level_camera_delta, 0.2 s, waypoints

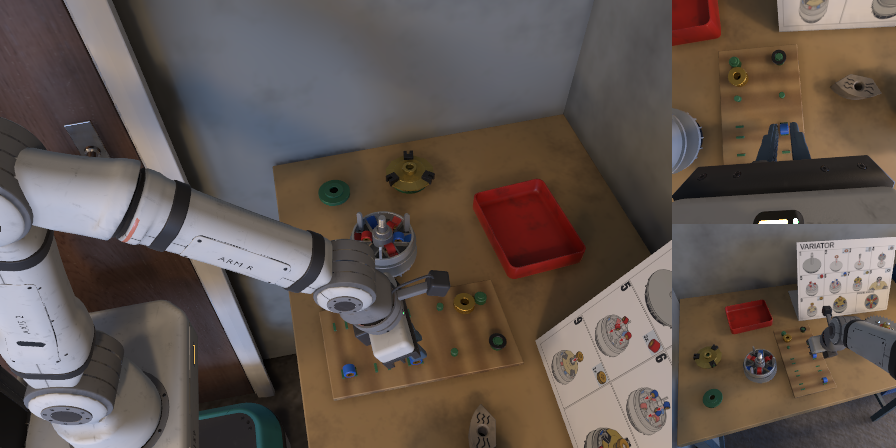R 44 769 391, 38 92 7, 17 0 -99, 16. Camera 829, -7 78 63, 100 9 0

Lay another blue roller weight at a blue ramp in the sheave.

R500512501500500500508
